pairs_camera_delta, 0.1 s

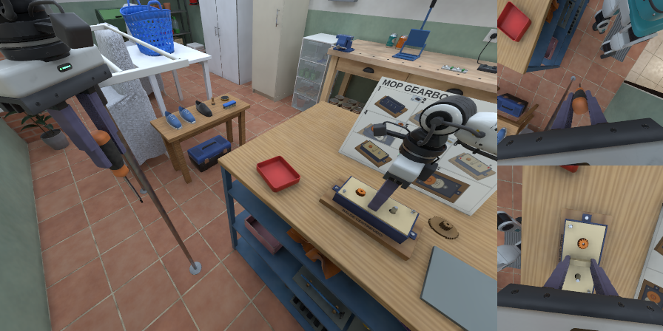R 360 94 526, -1 72 70, 72 -48 50, 49. L -258 -21 353, 0 71 70, -21 68 -70, 29. Camera 1371, 0 -71 -70

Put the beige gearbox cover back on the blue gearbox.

R: position x=+0 y=-1 z=+0 rotation rx=+0.4 ry=+0.3 rz=-0.2 grip=-10 | L: position x=+0 y=-1 z=+0 grip=-29
